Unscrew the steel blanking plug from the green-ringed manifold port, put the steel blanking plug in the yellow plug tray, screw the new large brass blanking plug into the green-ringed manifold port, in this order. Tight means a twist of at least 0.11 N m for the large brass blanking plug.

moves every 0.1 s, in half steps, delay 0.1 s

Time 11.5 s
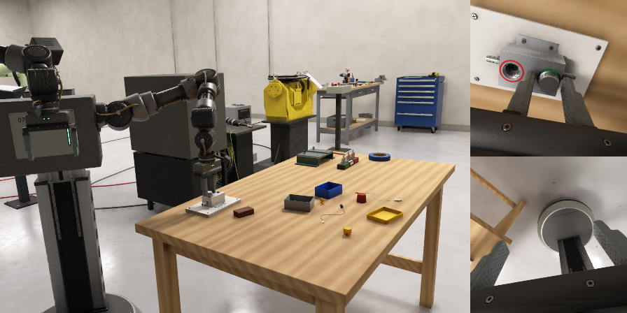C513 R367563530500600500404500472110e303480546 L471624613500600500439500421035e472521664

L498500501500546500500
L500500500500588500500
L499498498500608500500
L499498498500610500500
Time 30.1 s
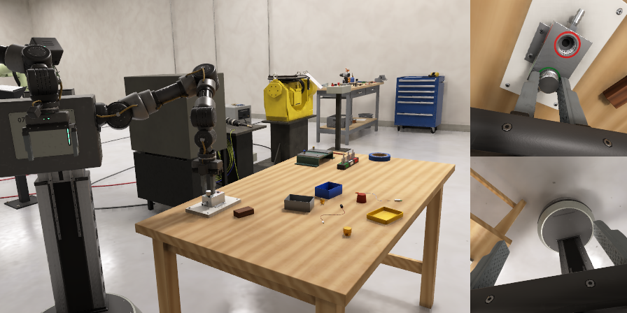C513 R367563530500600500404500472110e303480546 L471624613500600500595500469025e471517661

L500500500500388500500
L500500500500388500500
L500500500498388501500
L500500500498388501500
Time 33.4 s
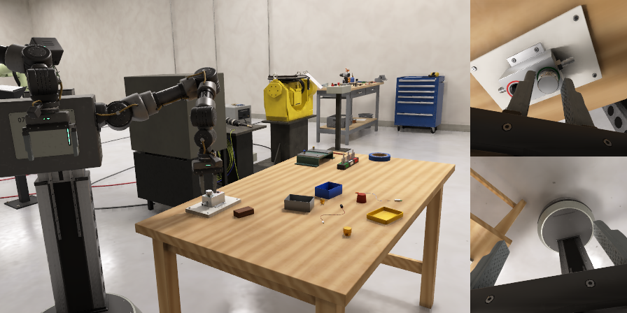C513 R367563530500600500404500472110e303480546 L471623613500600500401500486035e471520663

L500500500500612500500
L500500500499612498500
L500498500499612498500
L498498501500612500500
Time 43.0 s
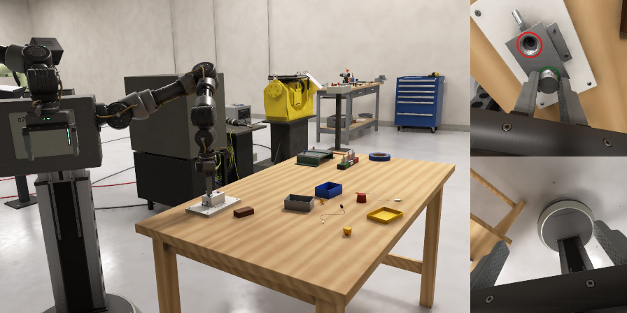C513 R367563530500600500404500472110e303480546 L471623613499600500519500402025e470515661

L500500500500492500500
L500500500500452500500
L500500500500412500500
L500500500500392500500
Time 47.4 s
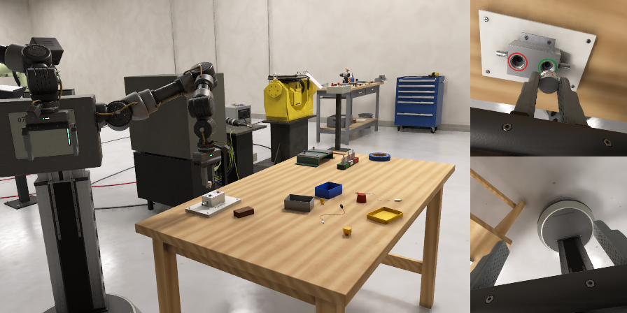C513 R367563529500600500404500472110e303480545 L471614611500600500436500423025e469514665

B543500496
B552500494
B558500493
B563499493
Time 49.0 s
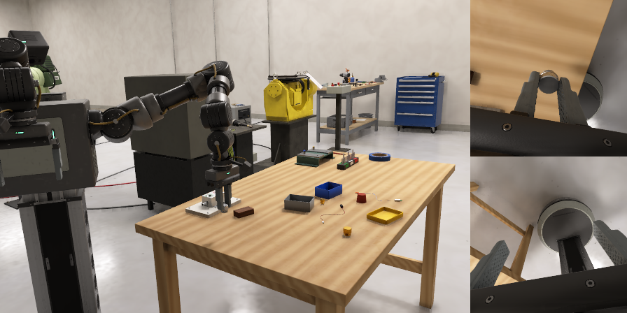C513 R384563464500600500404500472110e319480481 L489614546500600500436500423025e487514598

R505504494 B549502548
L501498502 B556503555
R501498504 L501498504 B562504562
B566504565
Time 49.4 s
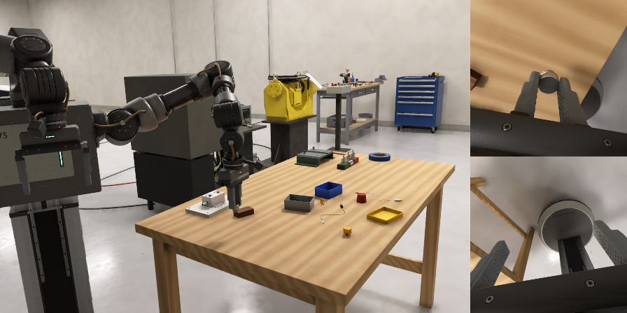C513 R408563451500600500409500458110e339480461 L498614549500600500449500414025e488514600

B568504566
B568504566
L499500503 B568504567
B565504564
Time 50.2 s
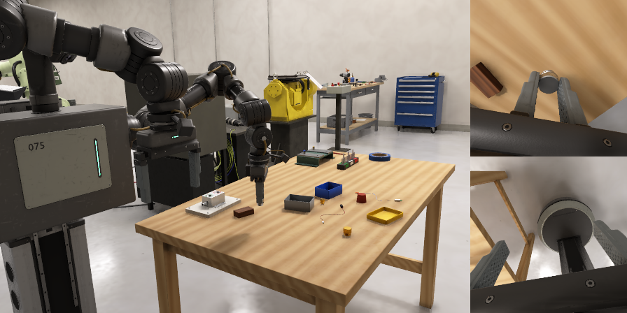C513 R467564437500600500430500428110e403480420 L517615561499600500482500402025e489514606

B529501527
B519501518
R494498500 L496496498 B509501509
L498496498 B506501503
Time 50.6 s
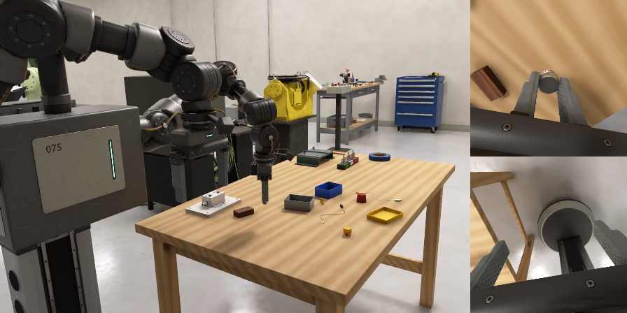C513 R483564437500600500437500422110e421480415 L522615564499600500491500400025e489514607

B512501503
R500500498 B523501505
B534501505
B543501504
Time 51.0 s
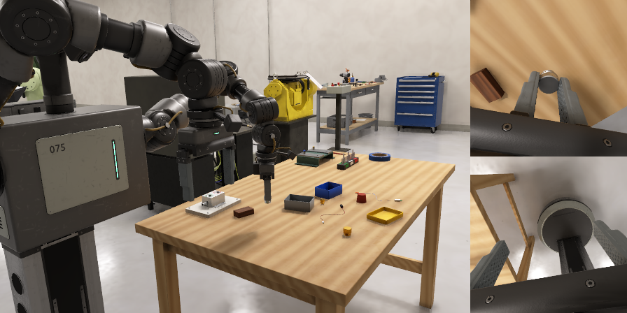C513 R488563435500600500438500421110e426480411 L525614563500600500493500400025e492514605

B551501504
B558500506
B562500507
B566501510
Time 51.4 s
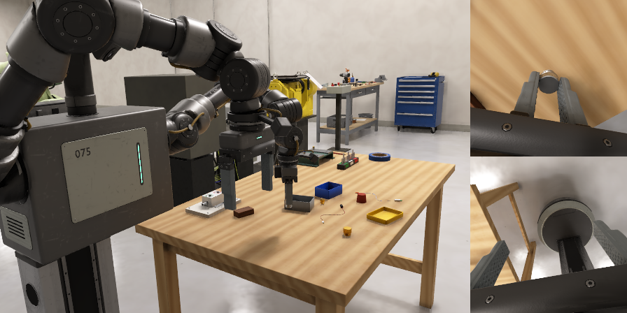C513 R508563423500600500440500420110e445480399 L543614552500600500495500400025e507514594

B568501511
B568500509
B565500508
B561500510
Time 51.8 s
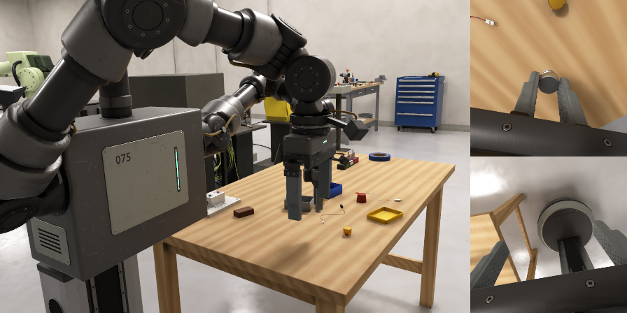C513 R531564411500600500443500418110e471480384 L561614541500600500498500400025e526514581

R496498500 B556500509
B550500508
B542500508
B532500506
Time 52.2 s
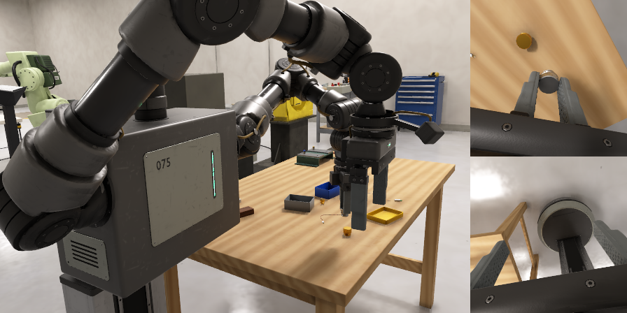C513 R555564399500600500445500416110e494480371 L581614529499600500501500400025e543514569

B522500504
B511500502
hold
hold
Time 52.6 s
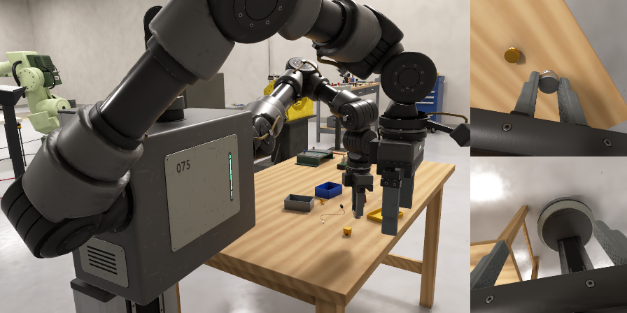C513 R562564395500600500446500416110e503480366 L588614526499600500502500400025e551514565

hold
hold
hold
hold
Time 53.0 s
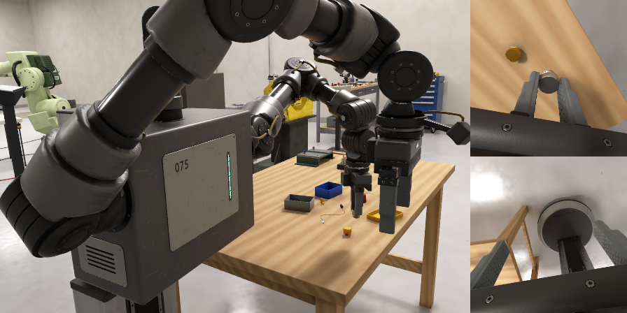C513 R562563396500600500446500416110e503480366 L587614526500600500502500400025e550514565

hold
hold
hold
L502500502
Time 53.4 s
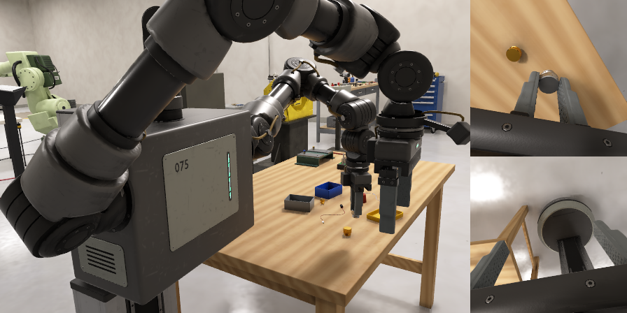C513 R562563396500600500446500416110e503480366 L587614527500600500502500400025e550514565

L517500519500498500500
L534498539500496500500
L550498558500494500500
L559500569500494500500
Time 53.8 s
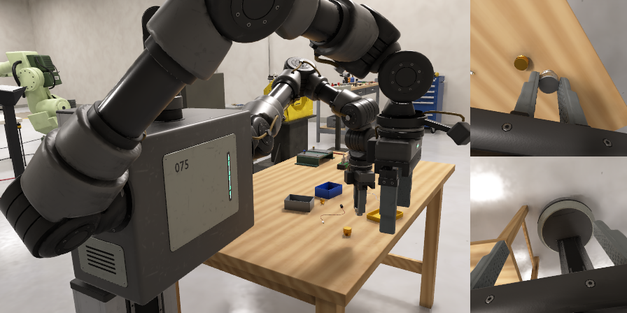C513 R562563396500600500446500416110e503480366 L592614532499600500504500400025e550514565

L567500575502494500500
L569500577502496498500
L569500577502496498500
L569502577500494498500
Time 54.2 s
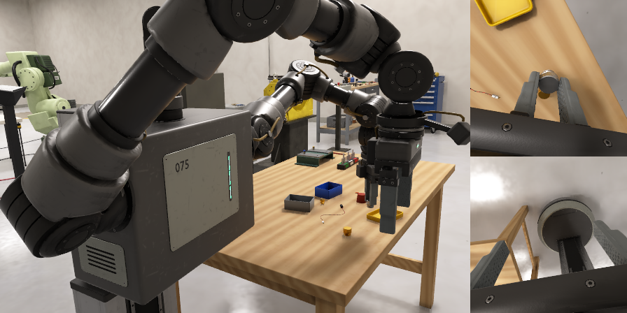C513 R562563396500600500446500416110e503480366 L604614546499600500508500400025e553517565

L571508577500494500500
L567516575502494500500
L553522562e547534476
L544526548502496498500e541532478
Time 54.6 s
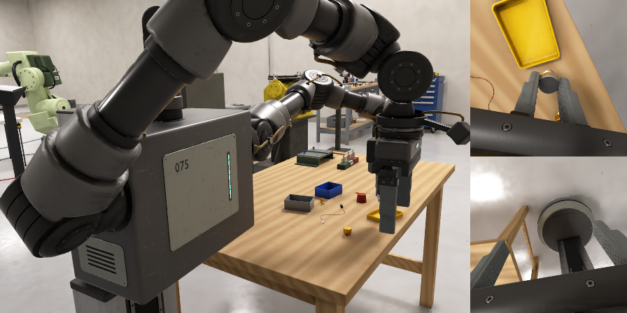C513 R562563396500600500446500416110e503480366 L620617564499600499512499401025e562524561

L536526540502496498500
L529532533502496498500
L521532525500496498500
L513522513
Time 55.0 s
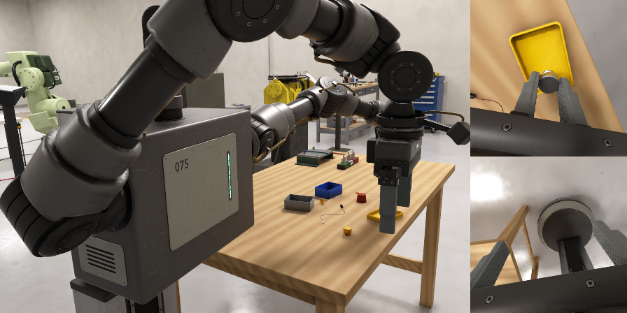C513 R562563396500600500446500416110e503480366 L627624572499600500515500401025e570530556

hold
hold
hold
hold
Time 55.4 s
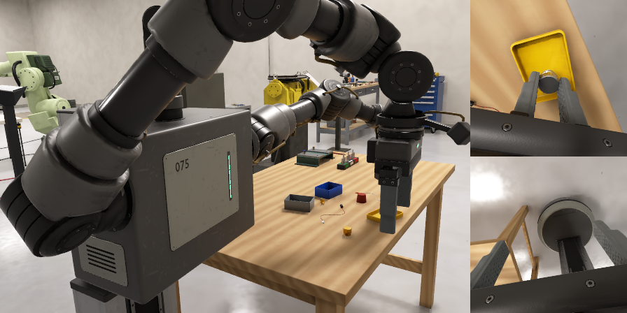C513 R562563396500600500446500416110e503480366 L628625573500600500516500401025e572532555

L498502500
L494516500
L488532500
L488536500
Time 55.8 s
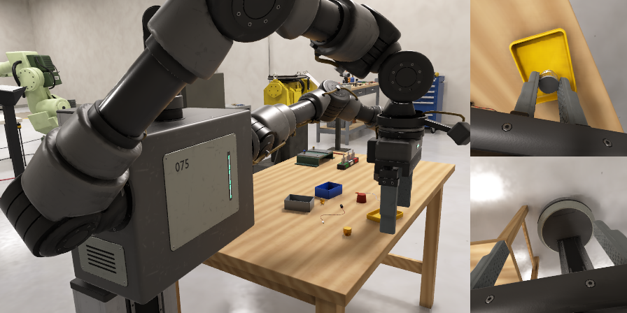C513 R562563396500600500446500416110e503480366 L628627573500600500516500401025e572533555

L492532500
L496526500
L498518500502500500511
L500508500
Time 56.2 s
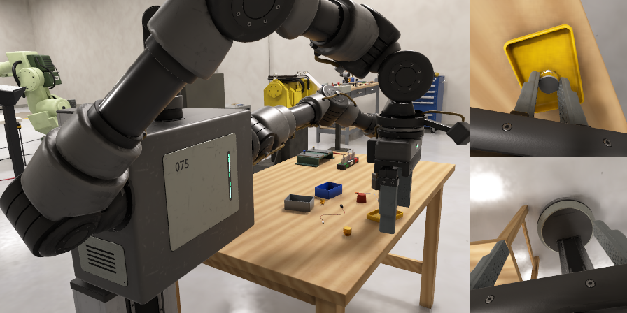C513 R562563396500600500446500416110e503480366 L626635573500600500516500401025e571537556

L500502500500500500500
hold
hold
hold
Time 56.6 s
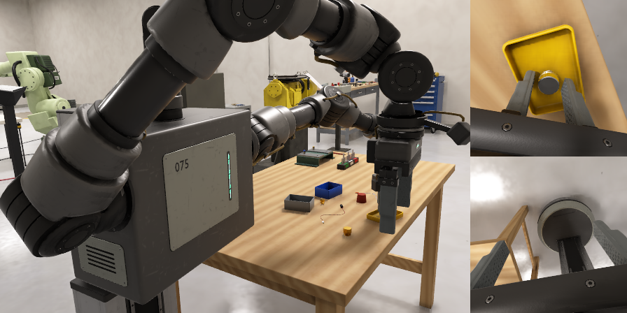C513 R562563396500600500446500416110e503480366 L626635573500600500516500401036e572537556

hold
hold
hold
L496474498
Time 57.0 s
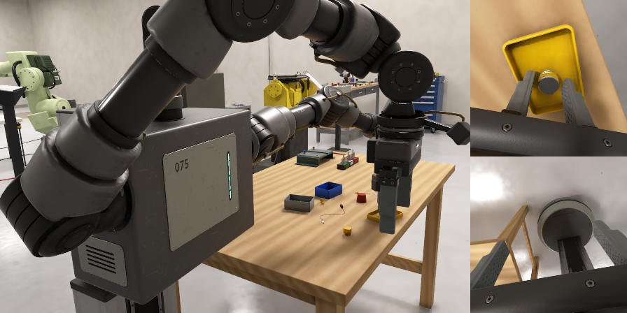C513 R562563396500600500446500416110e503480366 L626635573500600500516500401036e572537556

L492448494
L487438485e475466515
L477440481e473454513
L473442479500500500511e469446513
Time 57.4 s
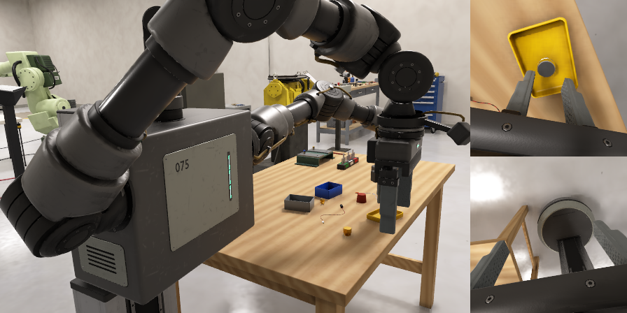C513 R562563396500600500446500416110e503480366 L624625572500600500516500401036e568533558

L457450466e457438516
L438458451
L422472441
L417486437
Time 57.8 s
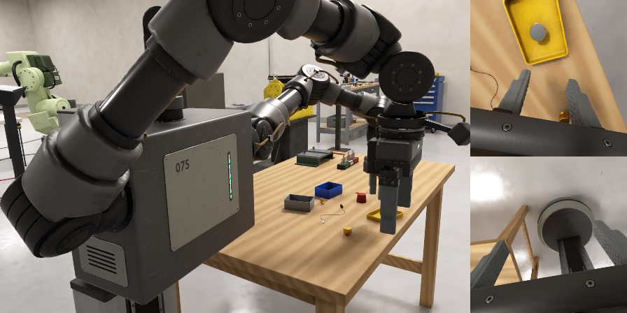C513 R562564396500600500446500416110e503480366 L614615563501600500516500401047e558521562

L415504432
L419518435
L426532439
L436544447
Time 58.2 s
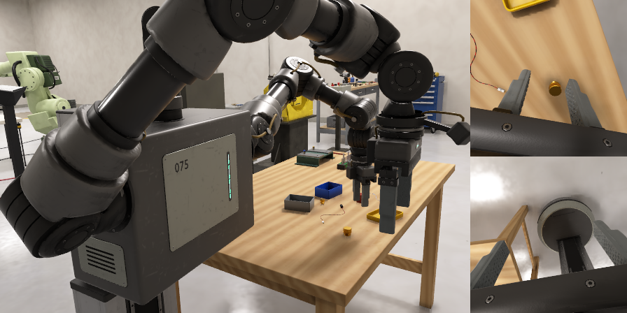C513 R562563396500600500446500416110e503480366 L598616551500600501516500401047e547514566

L450548458
L467544473
L483528485
L494510494
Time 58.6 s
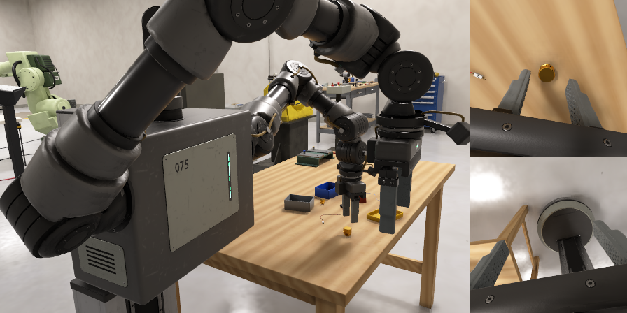C513 R562563396500600500446500416110e503480366 L587626543500600500516500401047e547517568

hold
L500500500
hold
L498512502
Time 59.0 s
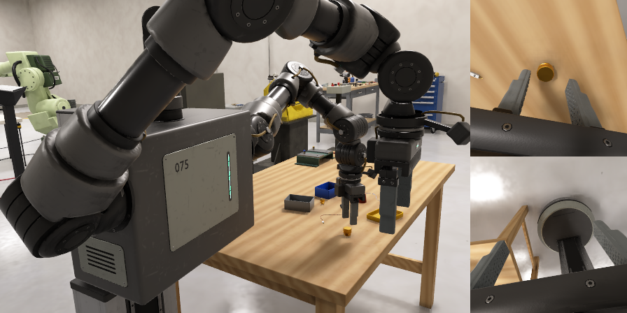C513 R562563396500600500446500416110e503480366 L586627542500600500516500401047e547518568

L494526504
L494532504
L494530502
L498524500
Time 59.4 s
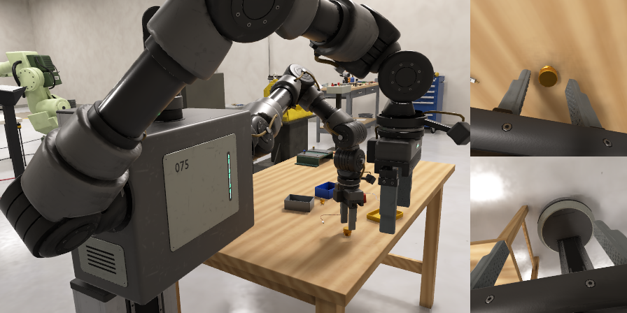C513 R562563396500600500446500416110e503480366 L585633542500600500516500401047e548520568

L498518500
L500510500
hold
hold
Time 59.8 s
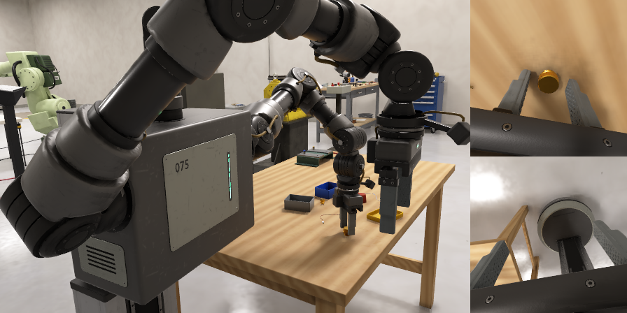C513 R562563396500600500446500416110e503480366 L585636543500600500516500401047e550523568

L500498500500500500460
L500498500500500500460
L500500500500500500460
L498500500500500500472
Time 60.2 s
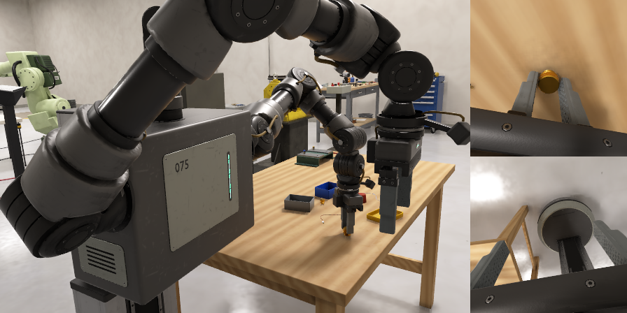C513 R562563396500600500446500416110e503480366 L585636543500600500516500401025e550523568

hold
hold
L500478498
L500452498
L500432500
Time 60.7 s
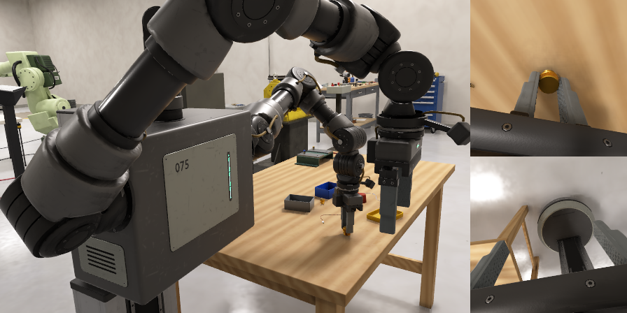C513 R562563396500600500446500416110e503480366 L585635543500600500516500401025e549522568

L498422500
L500424500
L500436500
L500462500
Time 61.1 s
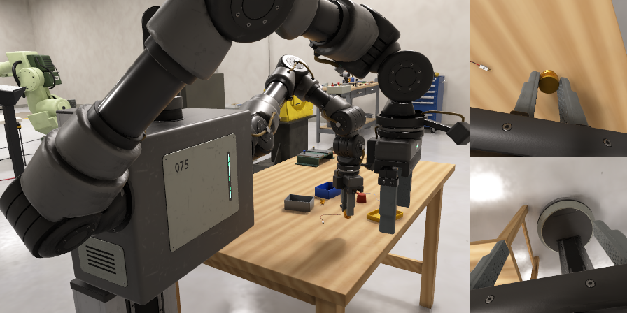C513 R562563396500600500446500416110e503480366 L585619543500600500516500401025e543512567

hold
hold
hold
hold
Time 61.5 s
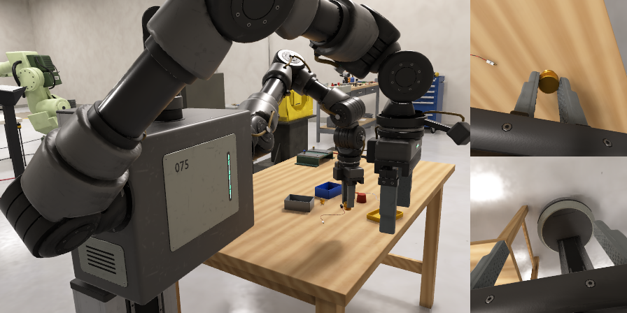C513 R562563396500600500446500416110e503480366 L585614543500600500516500401025e541509567

B495500502
B487500504
B478500507
B470500511
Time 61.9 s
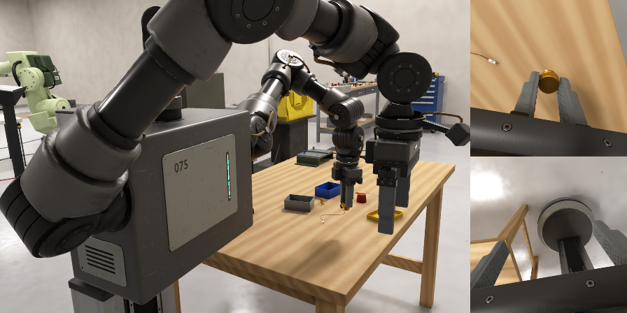C513 R561564397500600501446500416110e501480368 L583615544499600500516500401025e539509569

B461499515
B453499517
B446499517
B440499519
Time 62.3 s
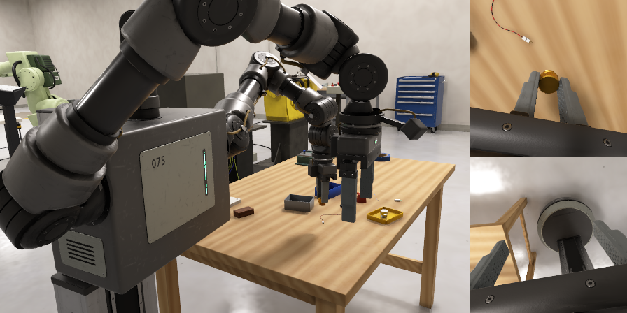C513 R549564410500600500450500413110e491480378 L565615558500600500520500402025e520509580

B436499522
R496498502 L496498502 B433499523
B430498524
B431498525
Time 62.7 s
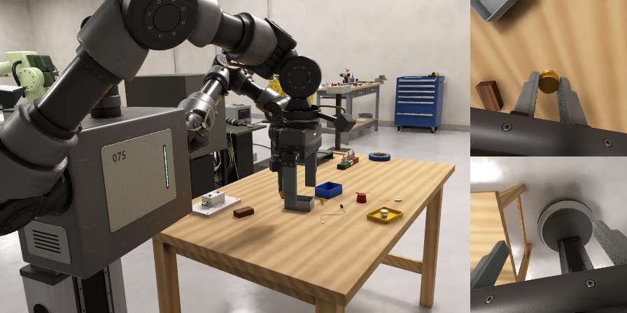C513 R527564430500600500455500410110e471480394 L534615578500600500526500404025e488509598

B430498524
B431499522
B434499521
B438499522
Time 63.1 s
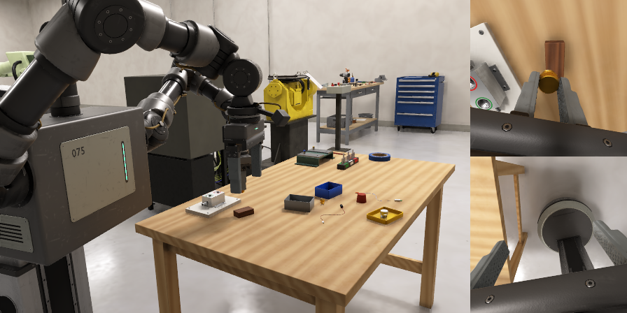C513 R502563450500600500462500407110e449480410 L498615599500600500533500406025e451509614

B445499520
B449499518
B457499515
B464499512
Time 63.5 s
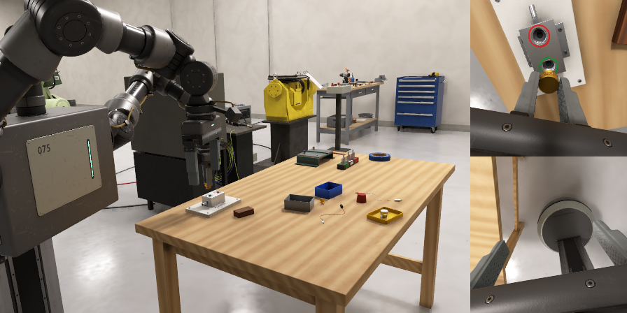C513 R480563466500600500468500405110e430480423 L467615614500600500539500408025e419509627

B473500508
B482500505
B491500503
L505500497
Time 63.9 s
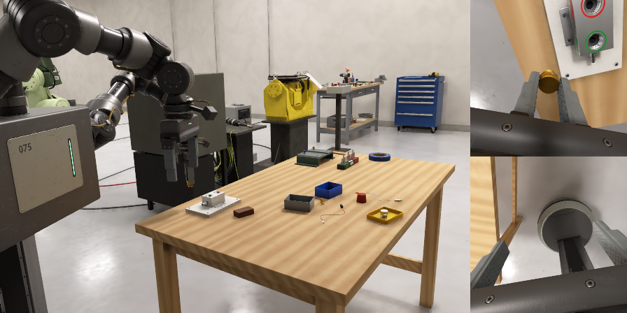C513 R468563473500600500470500405110e420480428 L452614620500600500541500409025e403509632

hold
R501500498
hold
hold
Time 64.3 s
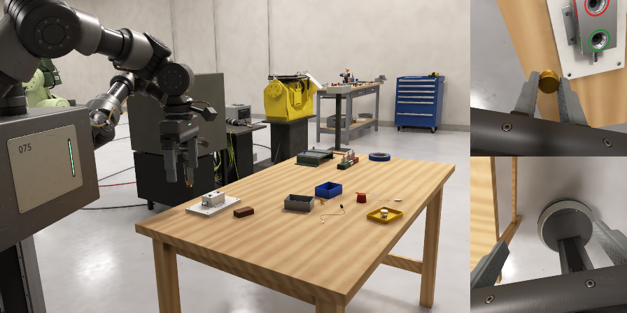C513 R469564473500600500471500404110e419480428 L451615620500600500542500409025e402509632

hold
hold
L525500489
L549502480
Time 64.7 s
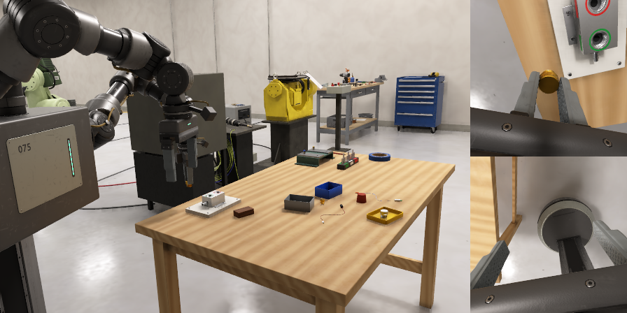C513 R468563473500600500471500404110e419480428 L451615620500600500542500409025e402509632

L567504473
L575504470500502500500
L566502473
L551502479
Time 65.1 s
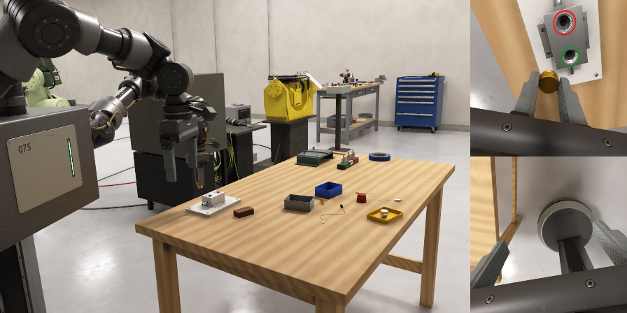C513 R468563473500600500471500404110e419480428 L462615616500600500542500409025e413517633

L527500488
hold
hold
hold
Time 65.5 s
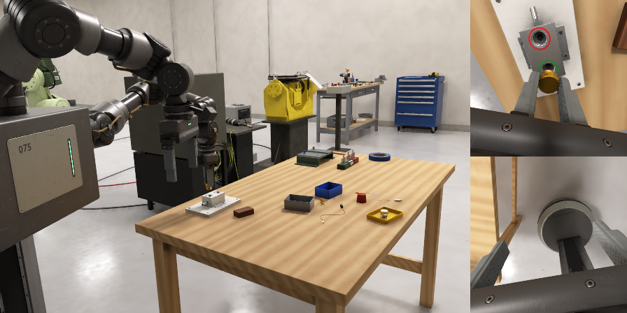C513 R468563473500600500471500404110e419480428 L471616613500600500541500409025e419523633

hold
hold
L500510500
L498520499500498500500
L498524499500496500500
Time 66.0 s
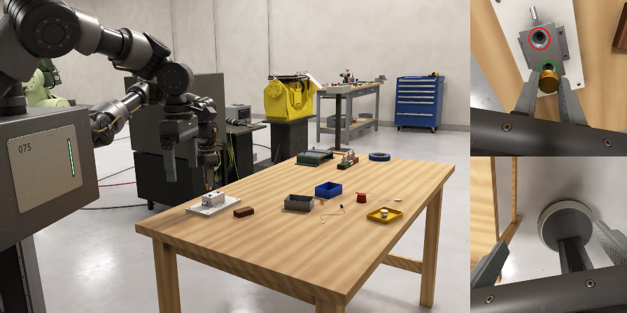C513 R468563473500600500471500404110e419480428 L471616613500600500541500409025e419523633

L500522500
L500518500500496500500
L499514497
L499510497500498500500
